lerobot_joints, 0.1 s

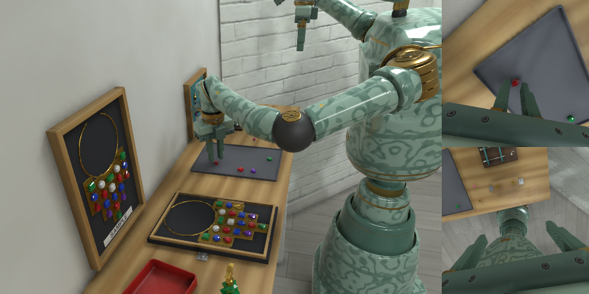R joints 126 31 -79 117 -101 126 -134, 334 -100 300, 0 0 -100, 0 -100 0, 110. L joints 78 37 -70 83 114 -118 34, 551 238 31, -1 0 -100, -74 -67 1, 20. Torso joints 322. Base. Camera 301 1080 558, 23 -84 -49, -97 -25 -4
{"right_j1.pos": 125.7, "right_j2.pos": 31.5, "right_j3.pos": -78.8, "right_j4.pos": 116.6, "right_j5.pos": -100.7, "right_j6.pos": 125.8, "right_j7.pos": -133.6, "right_grip.pos": 100, "left_j1.pos": 78.0, "left_j2.pos": 37.3, "left_j3.pos": -70.3, "left_j4.pos": 82.8, "left_j5.pos": 113.7, "left_j6.pos": -117.9, "left_j7.pos": 33.7, "left_grip.pos": 18, "t1.pos": 322.3, "forward.pos": 0.0, "left.pos": 0.0, "turn_left.pos": 0.0}

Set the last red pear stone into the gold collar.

{"right_j1.pos": 125.7, "right_j2.pos": 31.5, "right_j3.pos": -78.8, "right_j4.pos": 116.6, "right_j5.pos": -100.7, "right_j6.pos": 125.8, "right_j7.pos": -133.6, "right_grip.pos": 100, "left_j1.pos": 77.5, "left_j2.pos": 37.3, "left_j3.pos": -70.1, "left_j4.pos": 82.7, "left_j5.pos": 113.1, "left_j6.pos": -117.6, "left_j7.pos": 32.7, "left_grip.pos": 18, "t1.pos": 322.3, "forward.pos": 0.0, "left.pos": 0.2, "turn_left.pos": 0.0}
